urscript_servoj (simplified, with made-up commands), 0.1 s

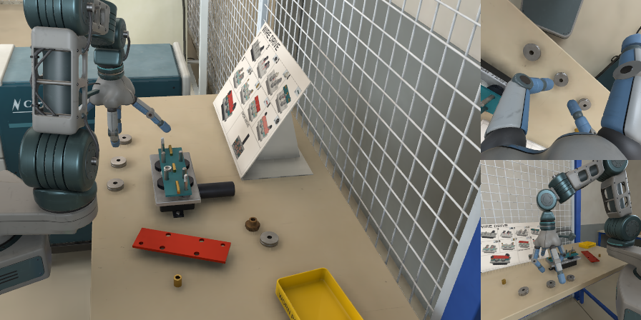R joints 27 -82 12 114 0 54 -11, 410 201 90, 0 0 -100, 43 90 0, 43, tips 0 -31 157, 124 0 138, 0 31 157, -124 0 138. Torso joints 578. Base. Camera 24 -908 773, 48 69 -54, 84 -54 6
servoj([0.4798, -1.4234, 0.2100, 1.9826, 0.0045, 0.9489, -0.1876])
rq_move(186)
set_thumb([0.000, -0.031, 0.157])
set_index([0.124, 0.000, 0.138])
set_middle([0.000, 0.031, 0.157])
set_ring([-0.124, 0.000, 0.138])
set_torso([0.578])
set_base([0.000, 0.000, 0.0000])

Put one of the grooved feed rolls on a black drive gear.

servoj([0.4821, -1.4257, 0.2678, 2.0196, 0.0038, 0.8533, -0.1865])
set_ring([-0.123, 0.000, 0.138])
set_base([0.000, 0.000, 0.0001])
